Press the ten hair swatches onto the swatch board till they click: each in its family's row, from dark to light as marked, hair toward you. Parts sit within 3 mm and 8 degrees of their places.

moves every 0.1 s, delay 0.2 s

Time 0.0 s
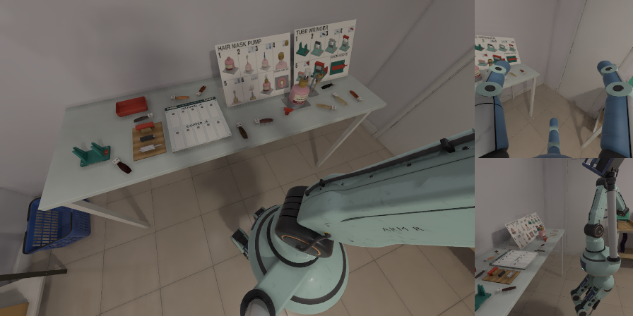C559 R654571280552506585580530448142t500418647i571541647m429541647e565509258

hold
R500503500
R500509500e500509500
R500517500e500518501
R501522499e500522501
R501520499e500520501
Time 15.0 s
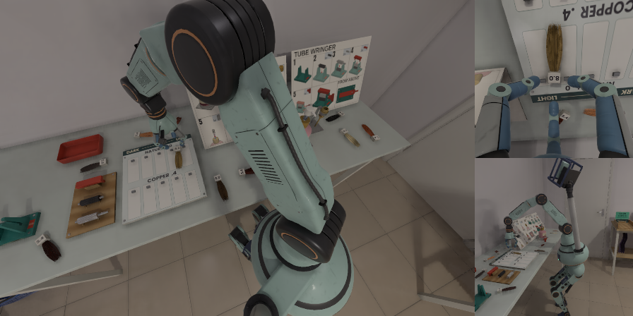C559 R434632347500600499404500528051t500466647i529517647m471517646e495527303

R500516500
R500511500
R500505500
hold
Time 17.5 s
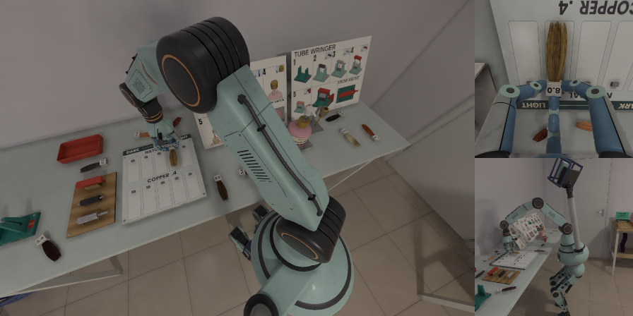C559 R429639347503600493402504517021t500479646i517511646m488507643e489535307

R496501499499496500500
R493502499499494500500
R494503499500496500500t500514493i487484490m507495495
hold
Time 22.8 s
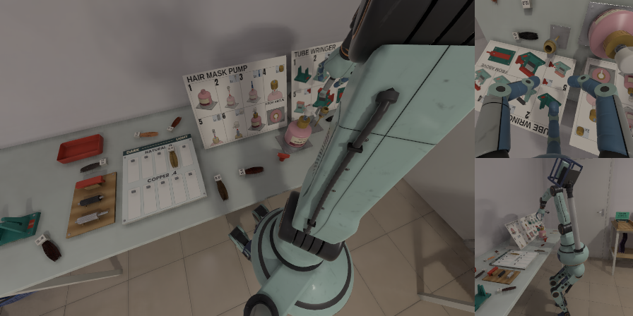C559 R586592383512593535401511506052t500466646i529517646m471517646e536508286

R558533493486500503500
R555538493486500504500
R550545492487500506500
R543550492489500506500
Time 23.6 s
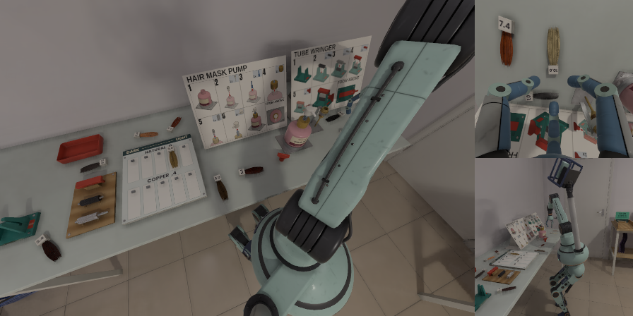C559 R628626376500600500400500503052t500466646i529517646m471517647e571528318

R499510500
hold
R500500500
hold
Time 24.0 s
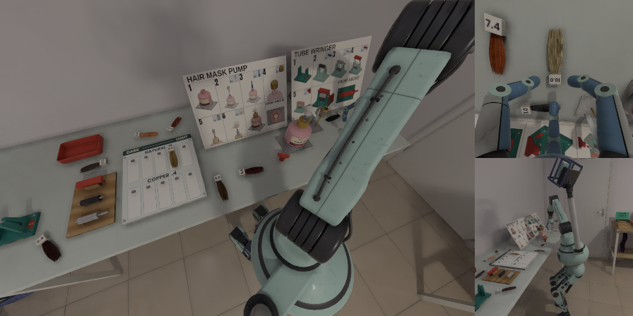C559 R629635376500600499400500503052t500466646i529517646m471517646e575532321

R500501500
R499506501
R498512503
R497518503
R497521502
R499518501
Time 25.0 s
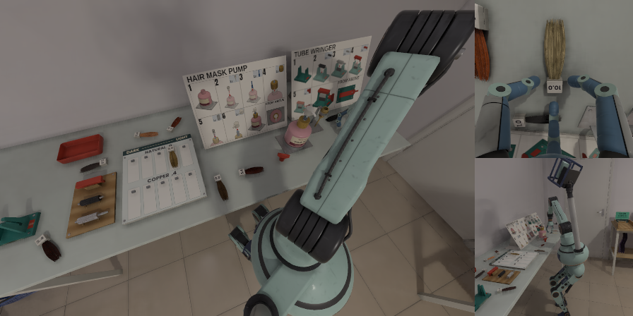C559 R628645377500600499400500503052t500466646i529517646m471517646e577536325

hold
Rt500506500i495498500m505497500
R500501500t500512500i490495500m510494500
Rt500512500i490494500m510494500
Rt500512500i490494500m511494500
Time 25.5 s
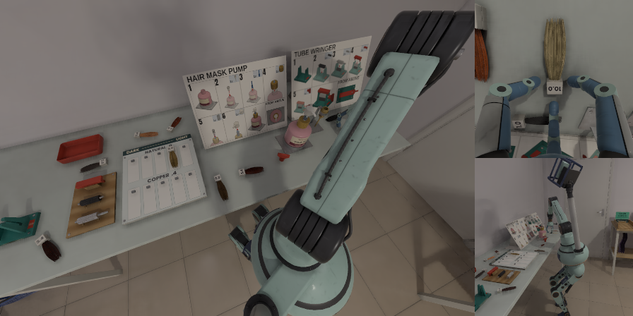C559 R628645377500600500400500503047t500469647i527516646m473516647e577537325

R500499500t500501500i498499500m502499500
Rt500507496i490494495m510494495
R500498499t500515492i480487488m517490489
R499494496t500521489i475484484m523487485
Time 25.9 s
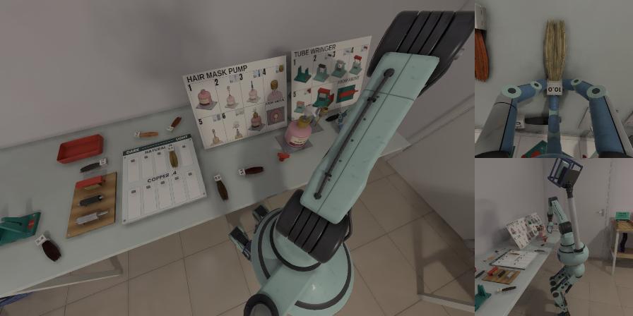C559 R628645377500600499400500503028t500478647i520512647m482510647e577537325

R497487492t500519490i478484485m518490488
R493476484t500513494i485487491m510495495
R488466475i486487491m509496495
R480461466t500514494i485486491m510495495
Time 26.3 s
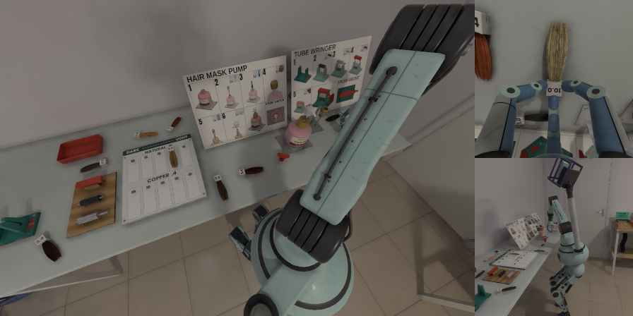C559 R627641374500600500400500503020t500480645i517512645m488507643e576534323

R474462458500500500500t500516492i483484488m513493492
R467471453t500518491i480483487m515492491
R460481452t500519490i479482485m516491490
R455492454
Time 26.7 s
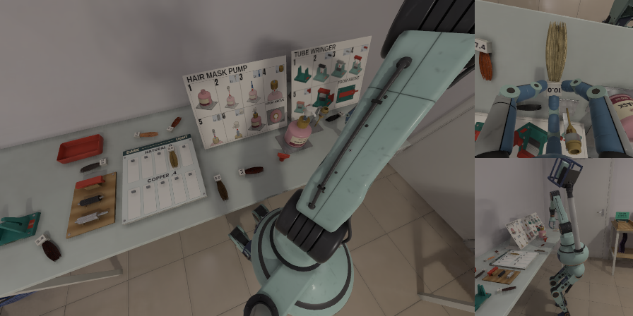C559 R618625358500600501400500503021t500480646i517512645m488507643e565520310

R450501456500500500500
R446507463501500499500
R442509470503501498500
R438509482506501498500
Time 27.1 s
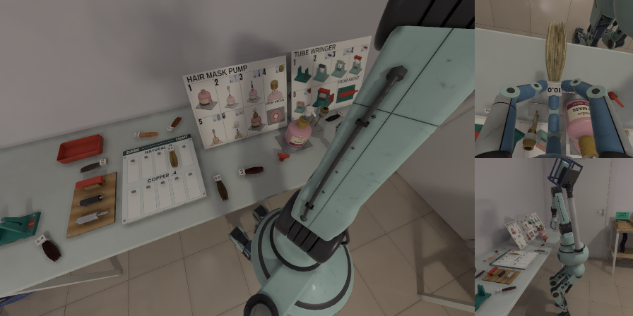C559 R598623339501600502400501503020t500480645i517511645m488507643e547510293

R436507494508501498500i479481485m515492491
R436503506508501500500
R437499516508501502500
R439496523506502504500
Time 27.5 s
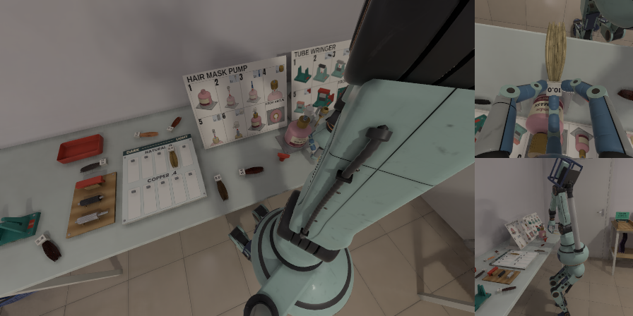C559 R571626333506599512400505505020t500480645i518511645m488507643e531506275

R439494526505502505500
R439493525504501506500i480480485m514492492
R438492523504501507500
R436491519506502508500
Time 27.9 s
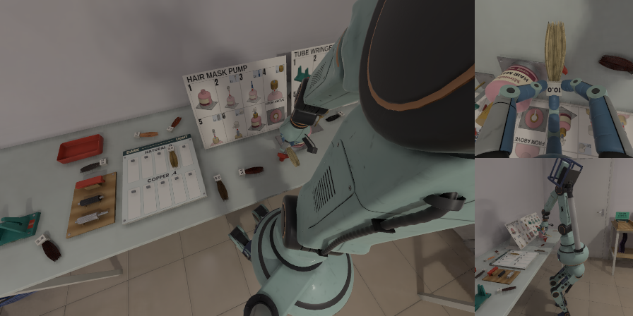C559 R544624342502598520400501508020t500480646i518511645m489507643e530506266

R436492515507501509500
R434492509505501510500
R434492505503501509500
R433493501498501507500t500520489i479481484m512492492
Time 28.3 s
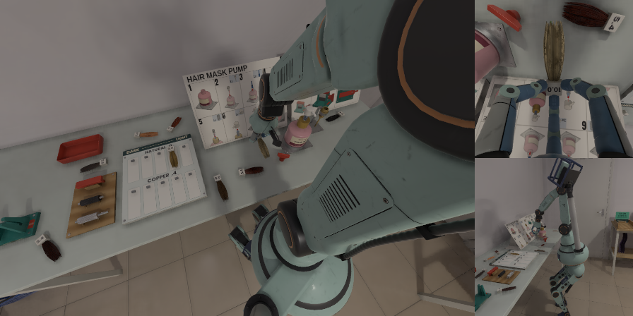C559 R517621349493596527401490510020t500480646i519510645m489507643e533505266

R433493498493501505500
R433495495488501501500
R433499493485501497500
R434506495484501495500i479480484m511493493
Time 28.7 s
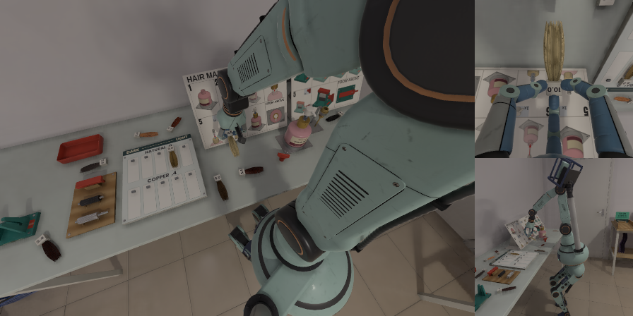C559 R488618349487597522402484514020t500480645i519510645m489507643e533506273

R435513497485501494500
R438523502488500493500
R443531507491500494500
R453535512494500497500
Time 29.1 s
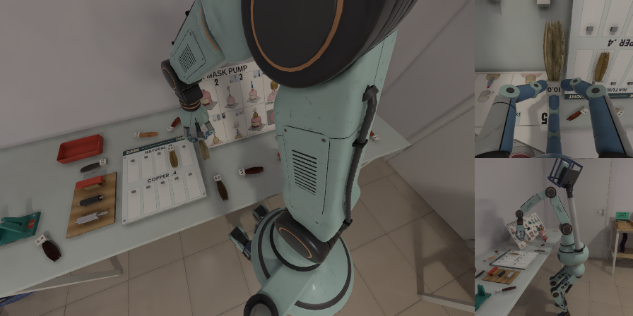C559 R460621346497600501402497517020t500480645i519510645m489507643e518512291

R465535515497500499500
R477527513
R487517508t501520490m510493494
R494509504500500501500t501518491i481481486m507494496
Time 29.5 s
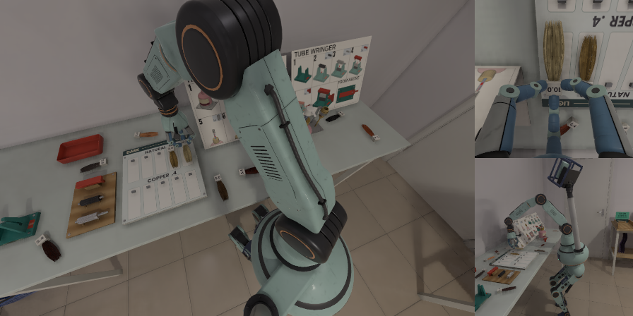C559 R442635350503600493402504517020t500480645i519510645m489507643e498527305

Rt501514493i486484489m502497499
Rt501515493
Rt501516492
Rt501516492
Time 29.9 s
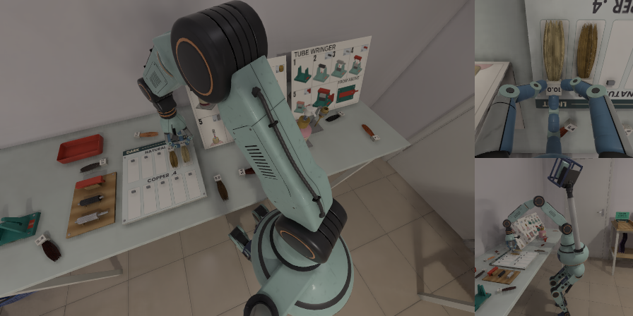C559 R439638352502600492402503517021t500479646i519510645m488507644e495531308

R499502500
R499504500
R499505500
R500505500
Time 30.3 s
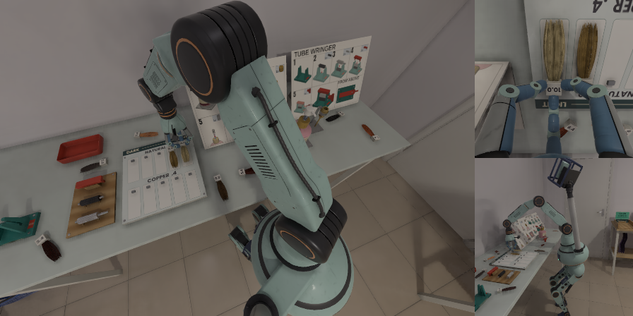C559 R439639352502600493402503517021t500479645i519510645m488507644e494531308

R500504500
R500505500
R500508500
R500510501
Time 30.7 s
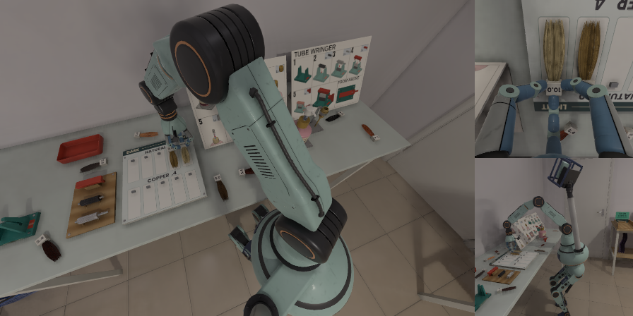C559 R439641352502600493402503517021t500479645i519510645m488507644e494532309

R500512501t501517491i484483489
R500513500t501519491i482481488m506495497
Rt500518492i477488488m516491489
R500509500t500519491i476487487m517491488
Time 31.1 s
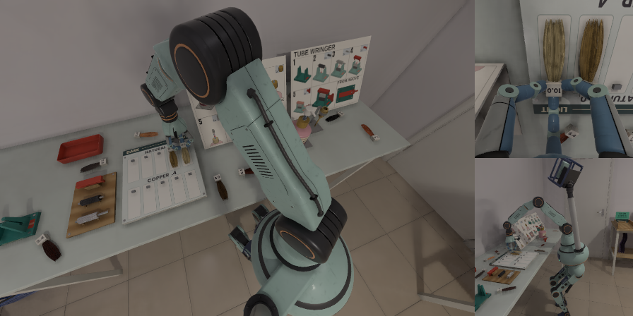C559 R439643352502600493402503517021t500480645i519510644m488506643e493533310

R500502500m516491489
R500496500
R500495500
hold
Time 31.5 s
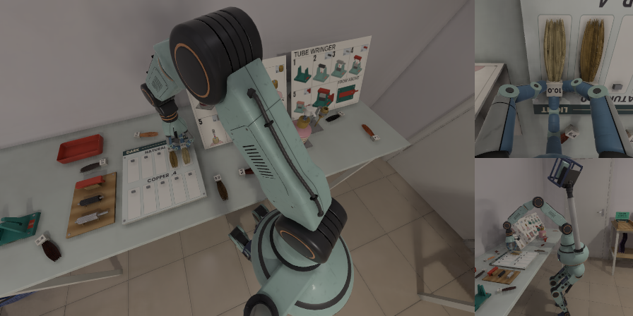C559 R439643352502600492402503517019t500480645i518512644m489506642e493533310

hold
R499496500t500514494i482488490m513493492
R499495500t500505498i494496497m504497497
R499489500t500499500i501501500m499501500
R500481500t500497500i502502500m497502500
R500467500t500496499i505502500m495503500
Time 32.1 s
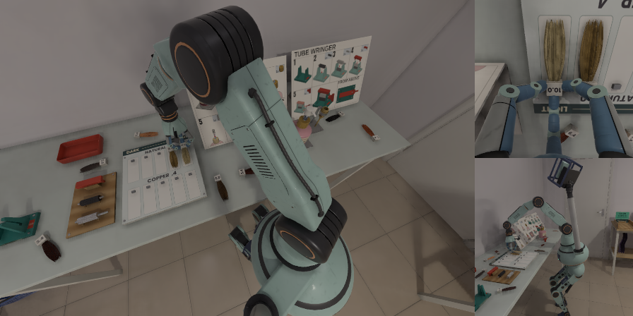C559 R439642352502600492402503517021t500480645i518512645m489507643e494532309

R501456500t500489501i510504501m486508503
R506445502501502501500t500490501i509504501m486508503
R514440503504503503500i507503501m488507503
R526442506507505506500t500496501m493504502
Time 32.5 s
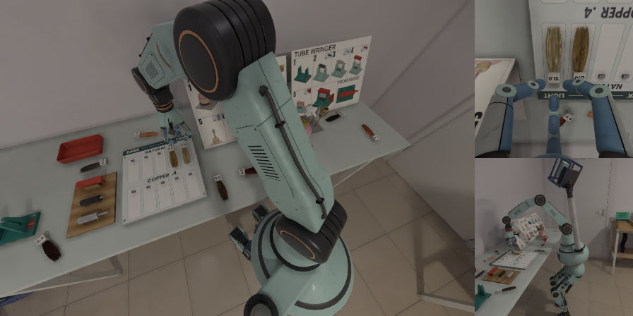C559 R439628352502600493402503517031t500474645i522514645m484510643e497528306

R537448508510508508500
R546456511511510509500
R553463512512511508500i501500500
R557472513511511506500m499500500
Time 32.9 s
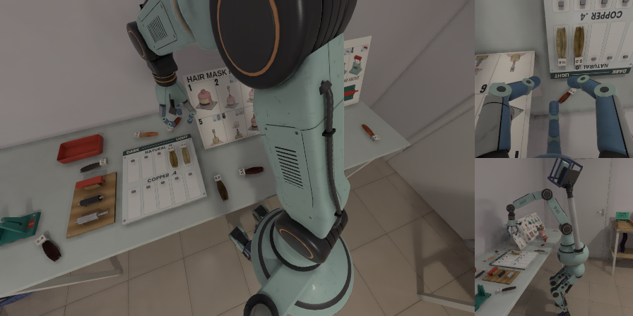C559 R450603355492600503404492525050t500467647i528517646m472516646e513515294

R560477514510512505500
R560483515508513503500
R562487516506514502500
R564492517505514500500
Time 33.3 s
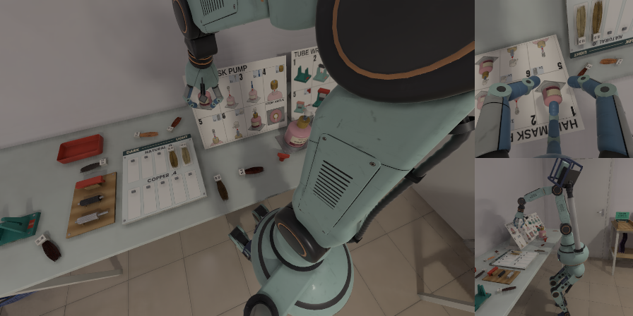C559 R474590361483596522411476538051t500466647i529517646m471517647e530507277

R565497517504514499500
R564499517503514498500
R564500517502514498500
R564501517501514498500
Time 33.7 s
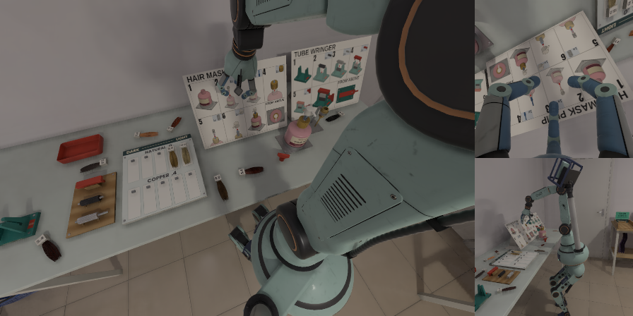C559 R502586369486594533421470553051t500466647i529517646m471517647e534505268

R564502517501514497500
R565501518502514497500
R565501518503514498500
R563502517504514498500
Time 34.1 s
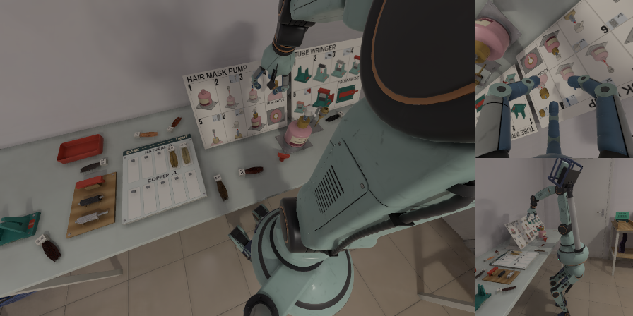C559 R530585376495593537433469568051t500466647i529517646m471517647e531506269

R565502518504514497500
R565504518503514498500
R564507518502514498500
R564511518500514499500
